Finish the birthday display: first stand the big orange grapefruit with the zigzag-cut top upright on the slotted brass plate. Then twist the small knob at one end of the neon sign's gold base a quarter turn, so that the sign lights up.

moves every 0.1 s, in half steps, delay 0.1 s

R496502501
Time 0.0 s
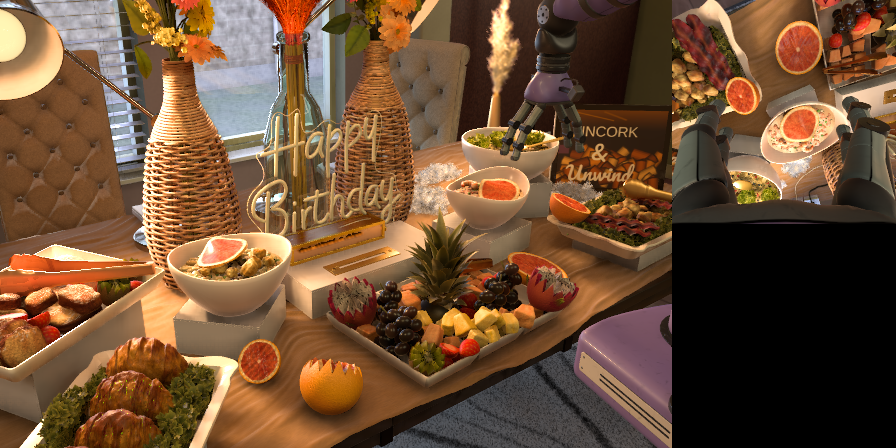C524 R598597560500600500406500466126t518426647i518574647m482574647r482426647e624511488

R490504495t500505500i500495500m500495500r500505500
R482504485
R466502467i500497500m500497500r500503500
R451502451t500507502i500490503m500490503r500510503
R438502438t500501500i500500499m500500499r500501500
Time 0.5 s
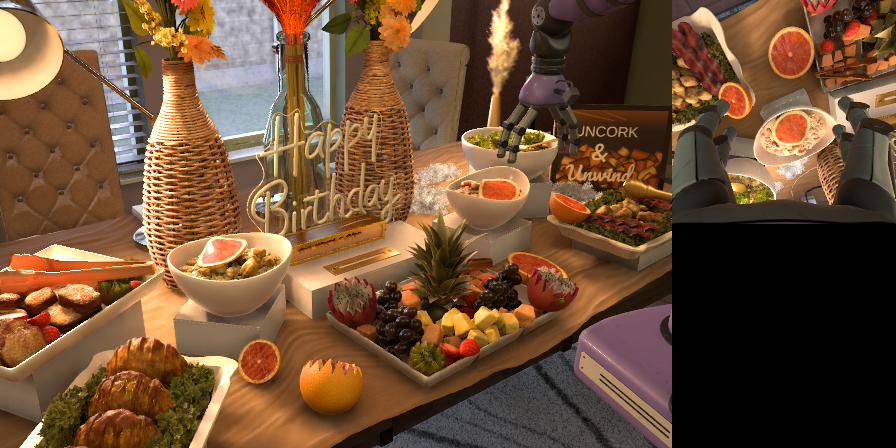C524 R593597554500600500406500466122t518431647i518569647m482569647r482431647e624510485

R431502430t500505501i500490502m500490502r500510502
R430502426t500511502i500482502m500482502r500518502
R430502426t500497499i500504499m500504499r500496498
R431502428
R429502428r500486497
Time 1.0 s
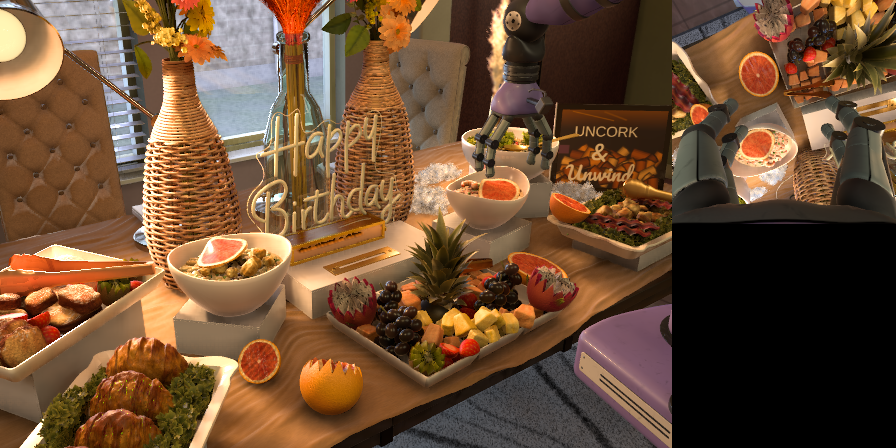C524 R575596534500600501406500466105t518437648i518559649m482559649r482442649e621507476

R428502427t500497499
R430502426
R430502426
R430502426
R429504428
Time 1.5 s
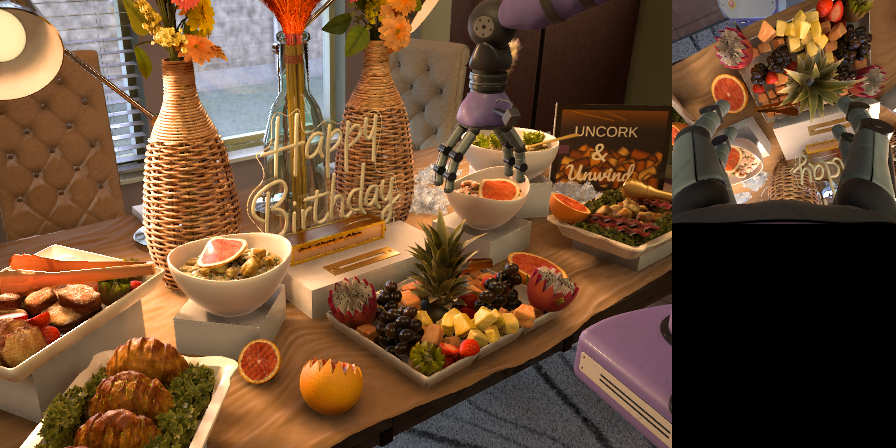C524 R555596511500600501406500466121t518432647i518568647m482568647r482432647e617507471

R429502428
R428502427
R430502426
R430502426
R428502427
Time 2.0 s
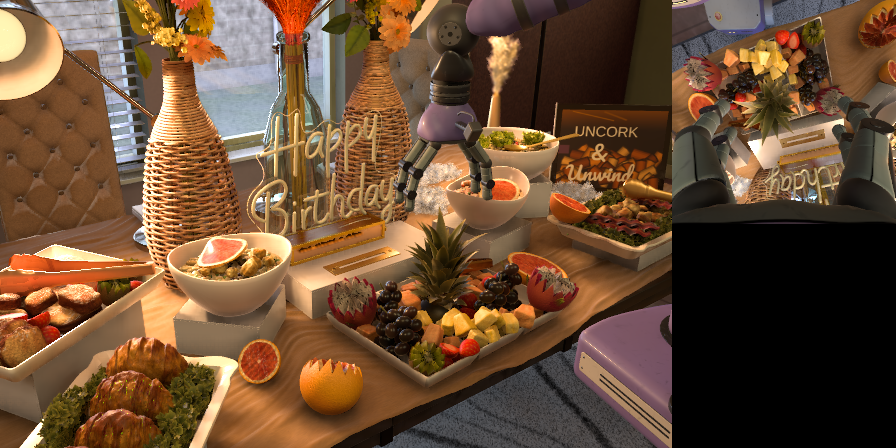C524 R538596492500600501406500466121t518432647i518568647m482568647r482432647e610508472

R428502427
R428502427
R428502427
R430504426
R430512426
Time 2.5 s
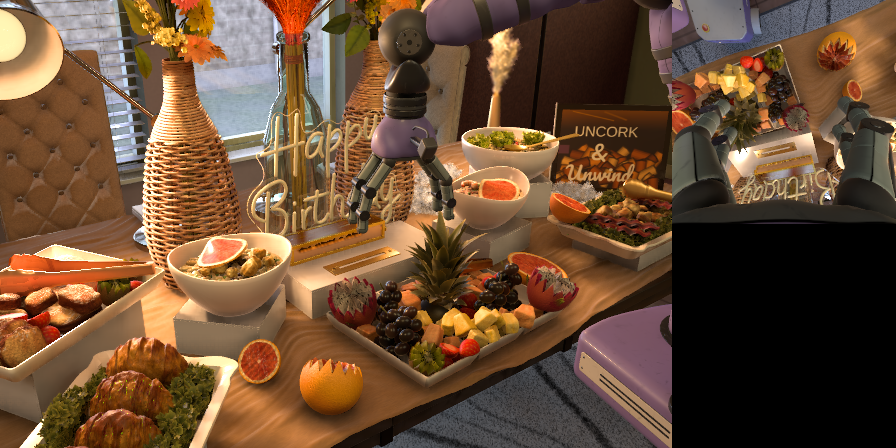C524 R519596471500600500406500467121t518432647i518568647m482568647r482432647e596513472

R430520426
R431532430
R435544435
R444562444
R454578454
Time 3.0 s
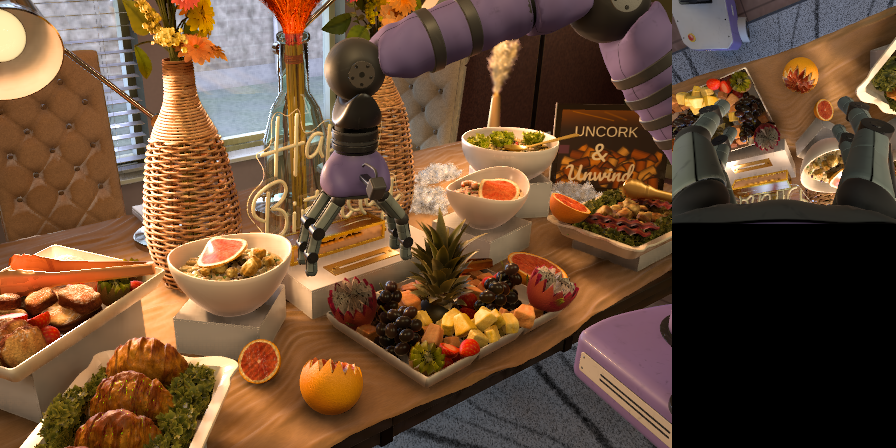C524 R501606450500600501406501467121t518432647i518568647m482568647r482432647e575526467

R467586469
R479588481
R489572493
R493552498
R494530502
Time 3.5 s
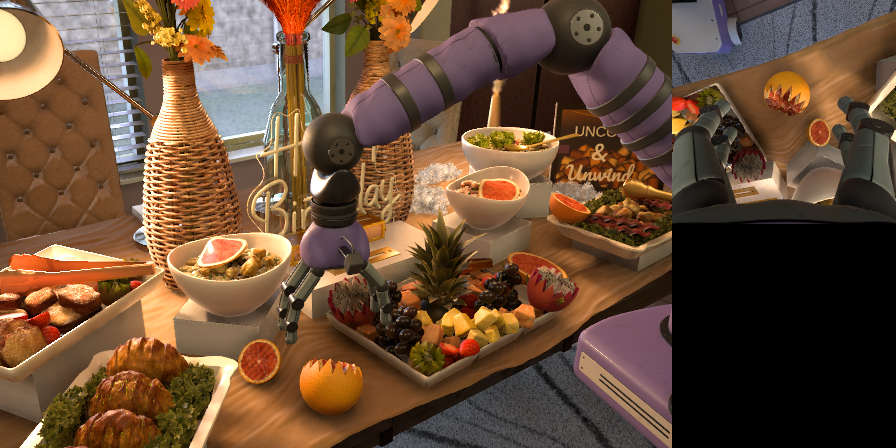C524 R497626445500600500406500466121t518432647i518568647m482568647r482432647e566534466

hold
hold
hold
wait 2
R492504501
hold
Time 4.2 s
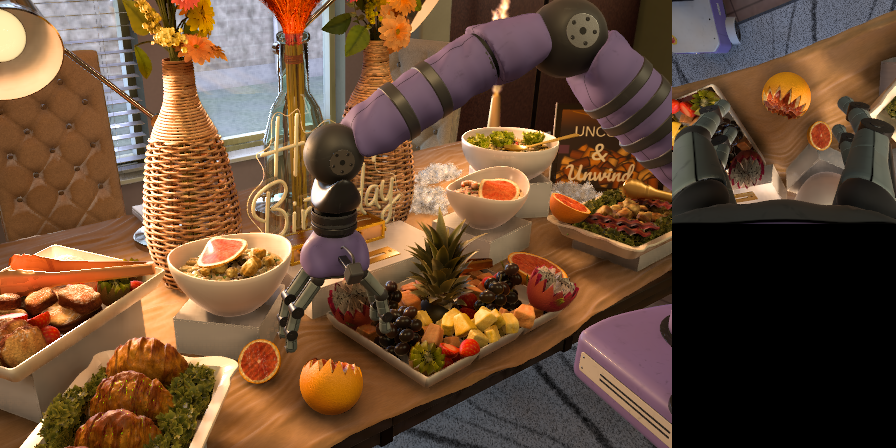C524 R496627445500600500406500466121t518432647i518568647m482568647r482432647e566534466

hold
hold
R492518502t500506500i500496500m500496500r500504500
R489534504r500505500
R487558504i500496500m500496500
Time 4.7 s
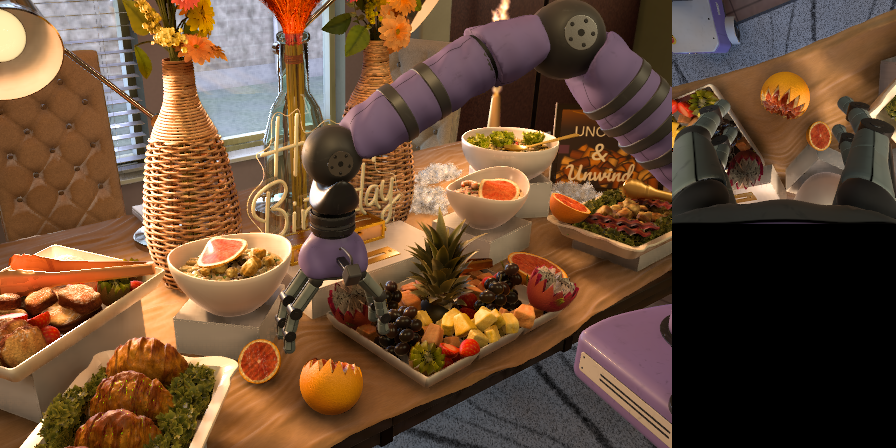C524 R496630446500600500406500466116t518435647i518567647m482567647r482434647e564536466

R489576504t500502500i500496500m500496500r500504500
R490580503t500501500i500496500m500496500r500504500
R494572500t500501500i500496500m500496500r500504500
R496554501t500502500i500496500m500496500r500504500
R496536501t500503500i500496500m500496500r500504500
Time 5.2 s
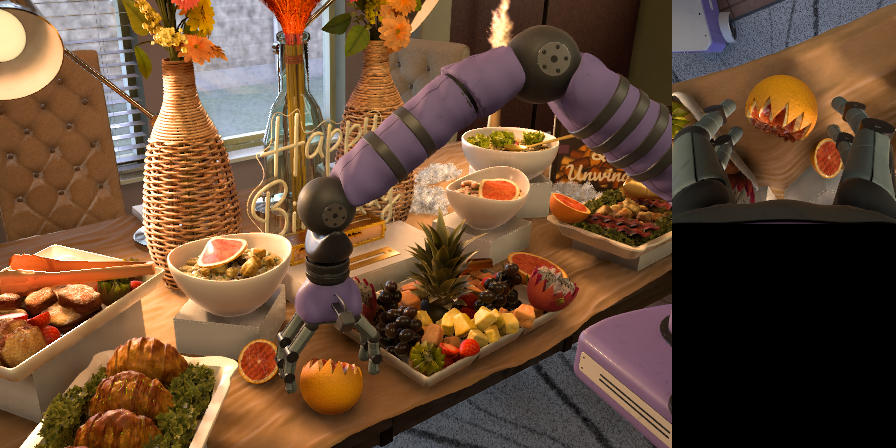C524 R494648446500600500406500466106t518439647i518560647m482560647r482440647e558545466

R496518501t500503500i500496500m500496500r500505500
R496508499t500503500i500496500m500496500r500505500
Rt500503500i500496500m500496500r500505500
Rt500503500i500496500m500496500r500505500
Rt500503500i500496500m500496500r500505500
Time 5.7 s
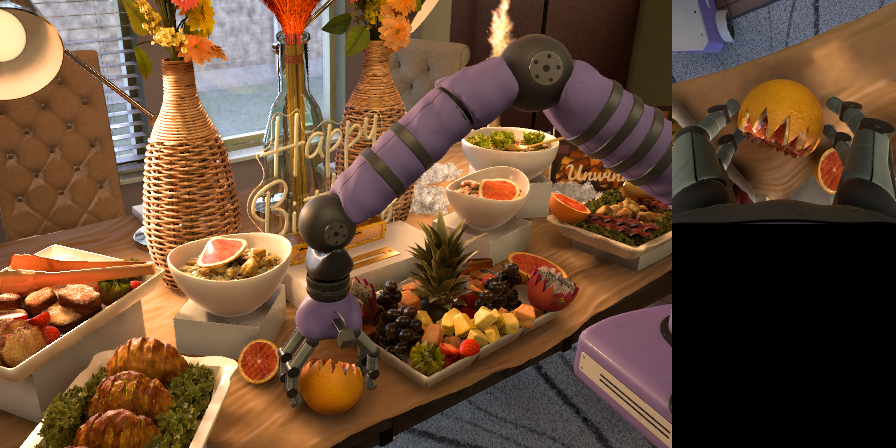C524 R494651446500600500406500466096t518443647i518555647m482555647r482447647e557545466

Rt500504500i500496500m500496500r500505500
Rt500504500i500496500m500496500r500505500
Rt500504500i500496500m500496500r500505500
Rt500504500i500495500m500495500r500499500
Rr500499500
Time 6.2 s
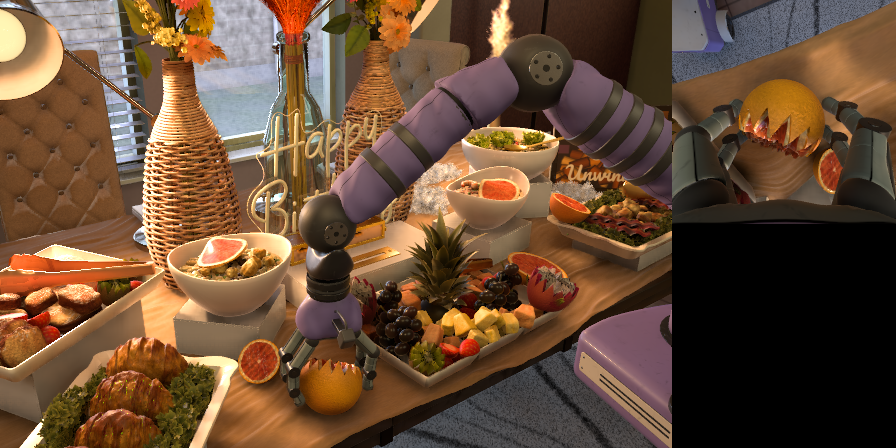C524 R494651446500600500406500466085t518449647i518549647m482549647r482452647e557545466

Rt500503500i500495500m500495500
Rt500503500i500495500m500495500
Rt500504500i500500499m500495500
Rt500499500i500501500m500495500
Rt500502500i500496500r500504500
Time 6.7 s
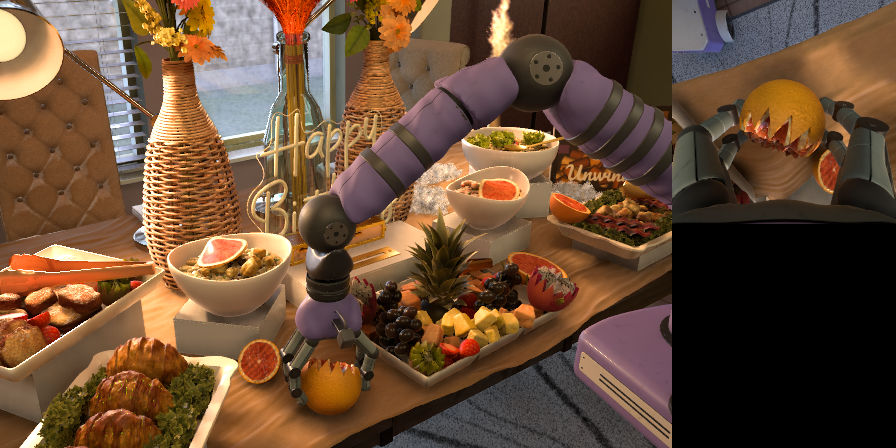C524 R494651446500600500406500466079t518452647i518546646m482544647r482451647e557545466

Rt500509500i500485500m500487499r500514500
Rt500517499i500476497m500478497r500524498
Rt500519498i500475496m500475495r500526497
hold
Rr500523497
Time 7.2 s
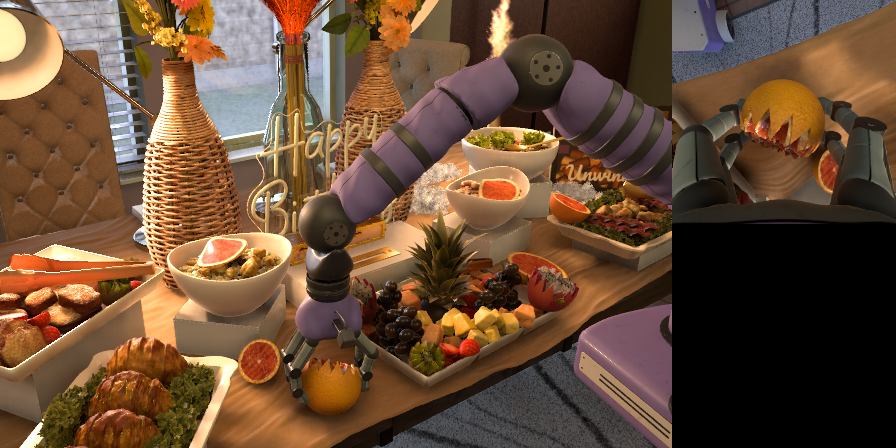C524 R494651446500600500406500466073t519454647i518543646m482541647r482455647e557546466

hold
hold
R496488501
R494472502
R496448501
R496426501
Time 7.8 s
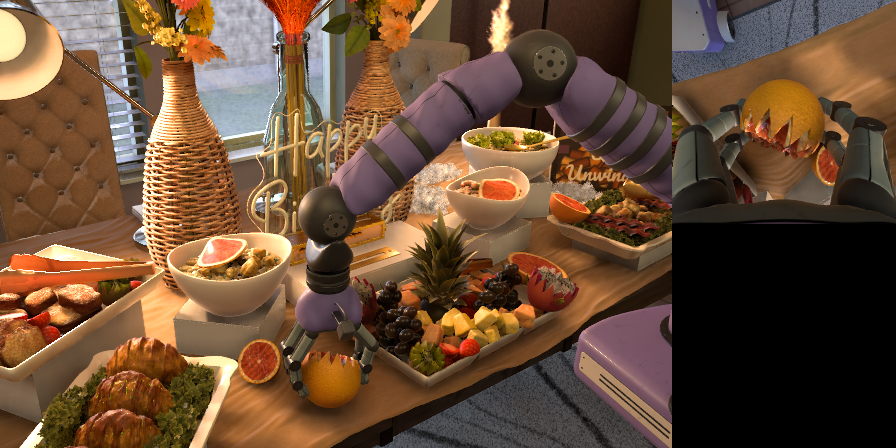C524 R494647446500600500406500466072t519455646i518543646m482541646r482455647e558544466

R496410506
R495406512
R500410527
R503420547
R507442569
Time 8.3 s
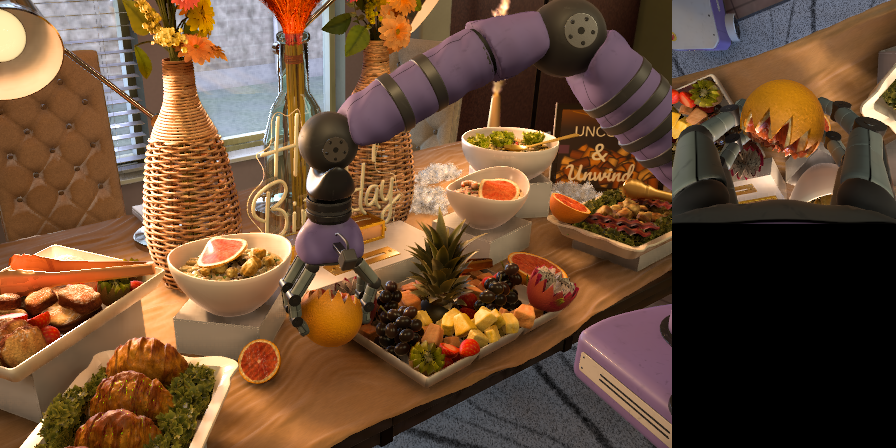C524 R495620452499600500406500466072t519455646i518543646m482541646r482455647e568533468

R509464585499498498500
R509482594
R510496598
R510502598
R510504598
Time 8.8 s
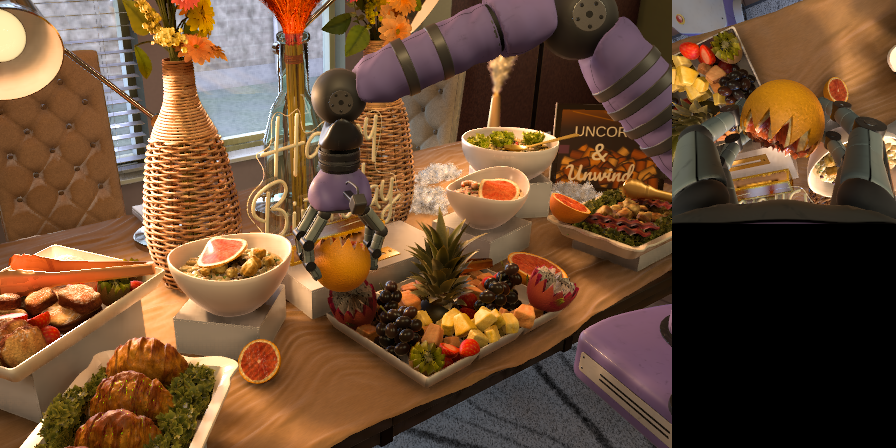C524 R499615477500600500406500465072t519455646i518543646m482541646r482455647e574530479

R510506598
R511506599500498500500
R511504599
R513504599
R511504599
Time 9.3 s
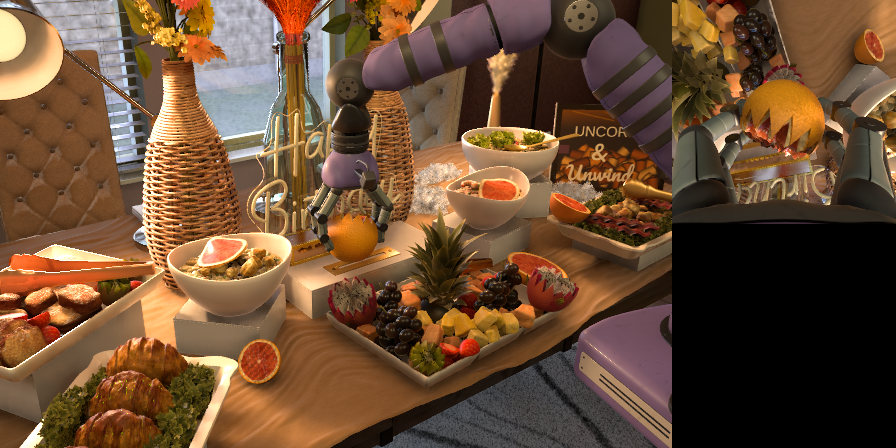C524 R503616502500600500406500465072t519455646i518543646m482541646r482455647e577532488

R511506599
R510512598
R510518596500498500500
R509530585
R506542570
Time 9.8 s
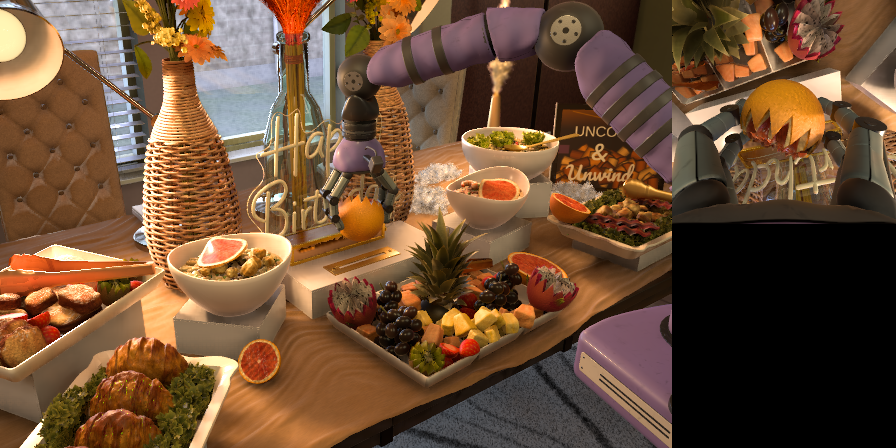C524 R507619528500600500407500464072t519455646i518543646m482541646r482455647e578538499

R502540546
R500530527
R497516511
hold
R494502502
